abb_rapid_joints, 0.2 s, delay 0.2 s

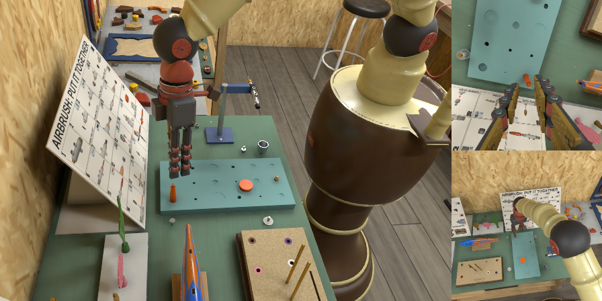R joints -22 25 30 74 11 48 -6, 636 282 127, -1 15 -99, -35 93 14, 26. Torso joints 256. Base. Camera 634 854 713, -13 -72 -68, -99 9 10
MoveAbsJ [-21.5,24.9,29.9,74.5,10.9,48.3,-6.2], vmax, fine, tool0;
g_MoveTo 25.6;
Set_torso [256.3];
Set_base [0.0,0.0,0.0];

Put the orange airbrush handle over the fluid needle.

MoveAbsJ [-26.0,30.5,28.1,70.0,0.3,50.7,6.1], vmax, fine, tool0;
